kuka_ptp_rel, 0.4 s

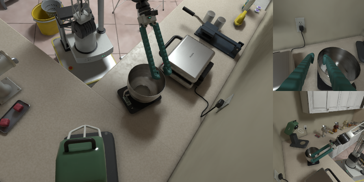R joints -18 -4 111 -35 25 45, 866 153 166, 81 1 -59, -2 -100 -3, 44. Torso joints 99. Camera 1251 -356 1010, -35 34 -87, 47 87 15

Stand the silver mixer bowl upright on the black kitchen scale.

PTP_REL {A1 -1.50, A2 -3.68, A3 -3.22, A4 4.71, A5 6.65, A6 -4.98}
GRIP(45.0)
